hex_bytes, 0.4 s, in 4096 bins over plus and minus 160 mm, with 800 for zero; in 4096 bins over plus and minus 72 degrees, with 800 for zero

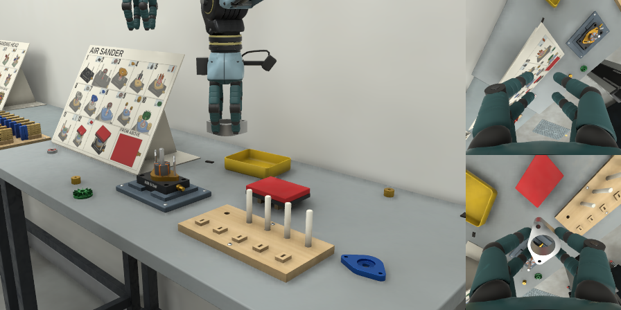R -13 216 908, 0 100 0, -6 0 -100, 32, tips 19 -24 130, 19 24 130, -19 25 131, -19 -24 131. L -210 42 1179, 0 100 0, -9 0 -100, 28, tips 18 22 131, 19 -22 131, -19 -22 131, -19 22 131. Base. Camera 1258, 0 29 96, 100 1 0

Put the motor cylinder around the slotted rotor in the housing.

55374B7E78098009E2D908008008008008008008008008008008008007FC7FC801800800800BF0800800800800800800800800800800800800800800800
